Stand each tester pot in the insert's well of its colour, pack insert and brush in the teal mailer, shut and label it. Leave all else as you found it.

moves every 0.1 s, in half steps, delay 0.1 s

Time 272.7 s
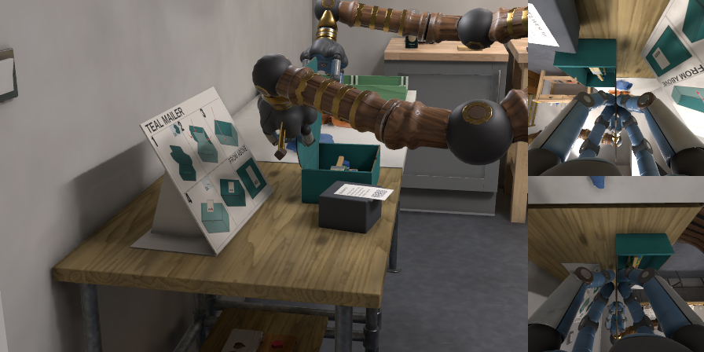C516 R539599759489582444556458429013t500485679i516500679m500517679r483500679e647552765 L520598670518559579423558474009t500514679i515500679m500485679r485500679e593571556

R512498492500518500500t500500499i500499500m500497500r506500500 L514500497500482500500t500495497i492500496m499508495r507500496
R520498489502532501500t500500499m500500499r506500499 L525500498500468500500t500486490i480501486m499522485r519500486
R525496487502538501500t500503499i497499499m500497499r502500499 L529498497500462500500t500478486i470501478m499532477r529499478e532544440
R526496485500540500500t500512495i484500492m499485492r513501492 L531498498500460500500t500476484i468501476m499534475r531500477e533538444
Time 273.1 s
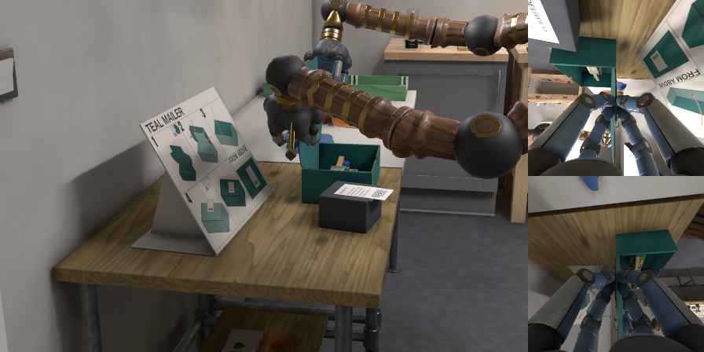C516 R541599758482582446546459421009t500486679i514501679m501515680r488499680e655558770 L522598670508559580427558464005t500512679i513499679m501487679r488500678e597577549

R525498482498544499500t500521488i472500482m498474483r524501483 L532498501500456500500t500477485m498533476r529499478e533536453
R524498480497548501500i474500483m498475484e564548519 L534498506502452501500t500478485e533536464
R526498476499548502500t500520487i473500482m498474483r524500483e556554507 L537498510502450501500m498532476e528536480
R525496472500550500500t500522486i471500480m498472481r526500481e540568487 L538498514500448500500e523538501
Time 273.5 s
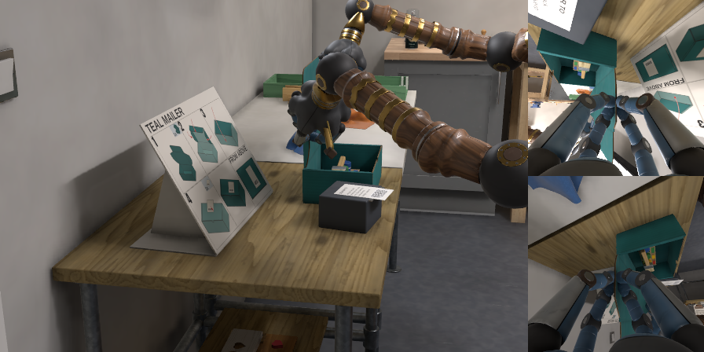C516 R546599756465583456517460410005t500488679i511500679m502512678r490500678e671570776 L528598670481560578443557442003t500511678i511499678m501489678r490500677e604585537

R522496470498552499500t500524484i468500477m498469478r529500478e530564480 L534498517500448500500
R516500468499552502500t500525483i467500475m498468477r530501477e527550483 L533498521499448502500i470502478
R514500467499552502500 L531500524499446502500
R514500462499554502500t500524484i467499476 L530500531500442504500
